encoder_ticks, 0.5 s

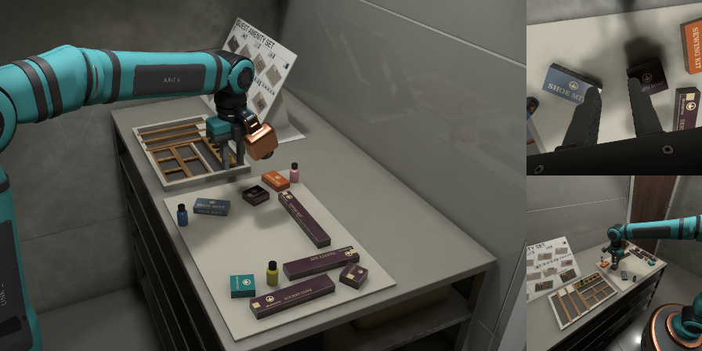R joints -32 1 104 0 75 109, 570 319 111, 0 1 -100, 97 23 0, 28. Camera 311 -718 744, 26 81 -53, 95 -31 1
1685,2059,3230,2052,2898,3286,28

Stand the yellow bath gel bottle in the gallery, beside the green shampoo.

1827,1990,3302,2046,2895,3254,28
